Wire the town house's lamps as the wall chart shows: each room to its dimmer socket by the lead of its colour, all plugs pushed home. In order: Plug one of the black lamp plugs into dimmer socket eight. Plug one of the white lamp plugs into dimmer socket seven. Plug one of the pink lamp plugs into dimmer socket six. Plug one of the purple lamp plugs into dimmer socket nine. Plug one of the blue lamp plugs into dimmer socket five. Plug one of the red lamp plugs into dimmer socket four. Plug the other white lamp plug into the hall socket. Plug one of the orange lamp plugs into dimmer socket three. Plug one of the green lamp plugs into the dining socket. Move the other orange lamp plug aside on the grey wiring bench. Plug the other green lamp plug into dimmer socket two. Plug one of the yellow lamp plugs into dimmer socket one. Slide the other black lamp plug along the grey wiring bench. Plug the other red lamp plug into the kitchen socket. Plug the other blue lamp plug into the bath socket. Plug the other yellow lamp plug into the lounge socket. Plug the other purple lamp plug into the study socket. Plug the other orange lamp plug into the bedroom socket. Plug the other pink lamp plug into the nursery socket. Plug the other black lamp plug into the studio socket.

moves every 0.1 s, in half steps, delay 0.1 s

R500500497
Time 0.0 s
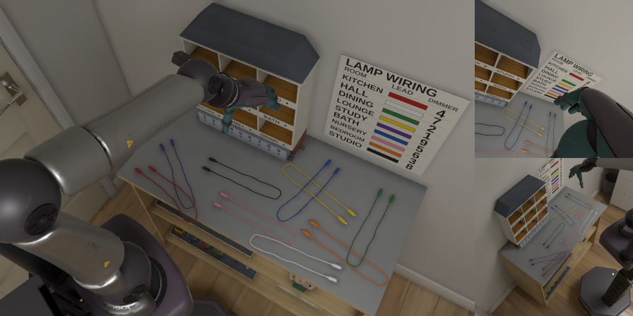C558 R500686397500600500576500565096t515488623i521606624m504606625r487607622l472604602e433607307

R500502497
R500510497e500512500
R500522497e500524500
R500538497e500540500
R500550497e500548500
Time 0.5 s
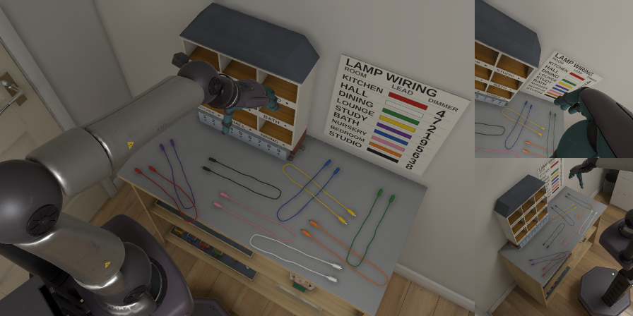C558 R500687397500600500576500565096t515488623i521606624m504606625r487607622l472604602e433608307

R500562497e503552503
R500562497e503552503
R500558497e501552501
R500554497e500552500
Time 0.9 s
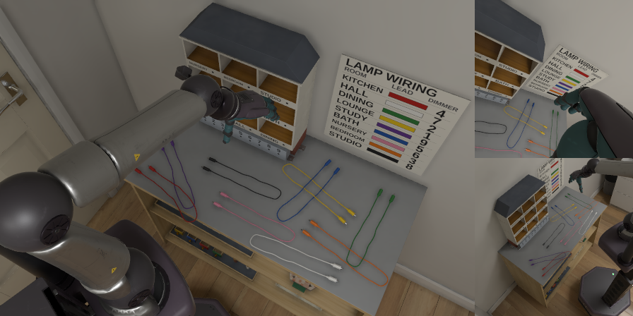C558 R500697397500600500576500565096t515488623i521606624m504606625r487607622l472604602e434617307

R500550497e500554500
R500550497e500554500
R500552497e500554500
R500550497e500554500
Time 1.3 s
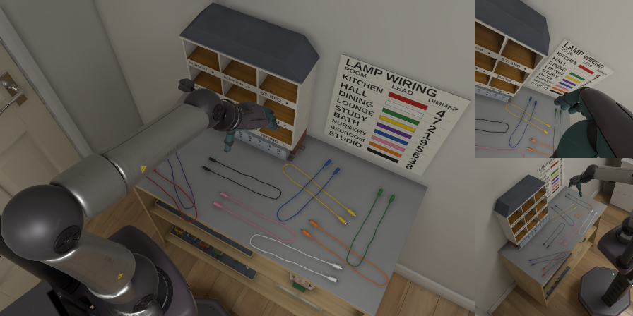C558 R499706397500600500576500565096t515488623i521606624m504606625r487607622l472604602e434625307

R500552497e500554500
R500552497e500554500
R500554497e500554500
R501552499e500554500
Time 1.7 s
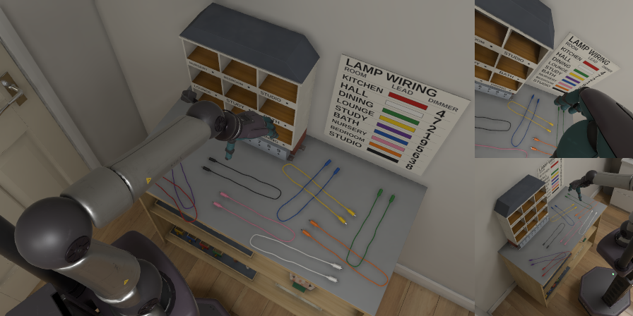C558 R499716397500600500576500565096t515488623i521606624m504606625r487607622l472604602e434637307

R501554499e500554500
R500552497e500554500
R500552497e500554500
R500552497e499554499
